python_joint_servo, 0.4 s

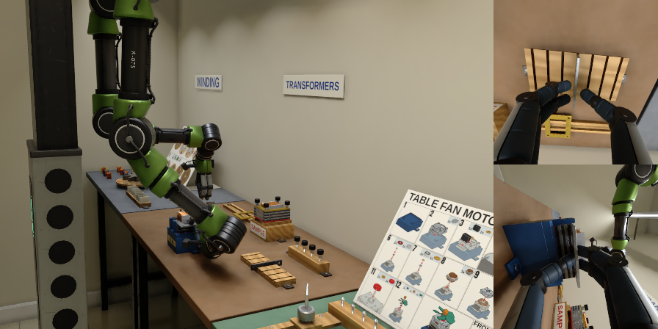R joints 21 -11 61 52 -84 -136, 263 -62 908, -3 99 13, -1 -13 99, 0, tips 0 -7 144, 12 8 146, -12 7 146. L joints -7 -8 94 -40 -92 -83, 405 251 918, 0 0 -100, 0 100 0, 13, tips 0 16 145, 12 -15 146, -12 -15 146. Torso joints 833. Base. Camera -216 -1375 1340, 44 88 -17, 90 -44 2
right.servo_j([0.364, -0.194, 1.059, 0.909, -1.461, -2.368])
right.gripper.move(0.000)
right.move_thumb(0.000, -0.007, 0.144)
right.move_index(0.012, 0.008, 0.146)
right.move_middle(-0.012, 0.007, 0.146)
left.servo_j([-0.126, -0.133, 1.649, -0.694, -1.611, -1.440])
left.gripper.move(0.013)
left.move_thumb(0.000, 0.016, 0.145)
left.move_index(0.012, -0.015, 0.146)
left.move_middle(-0.012, -0.015, 0.146)
torso.move(0.833)
base.move(0.000, 0.000, 0.000)

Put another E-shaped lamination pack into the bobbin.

right.servo_j([0.370, -0.192, 1.056, 0.904, -1.464, -2.371])
right.move_thumb(0.000, -0.009, 0.144)
right.move_index(0.012, 0.009, 0.146)
right.move_middle(-0.012, 0.009, 0.146)
left.servo_j([-0.126, -0.132, 1.620, -0.693, -1.591, -1.423])
left.move_thumb(0.000, 0.015, 0.145)
left.move_middle(-0.012, -0.014, 0.146)
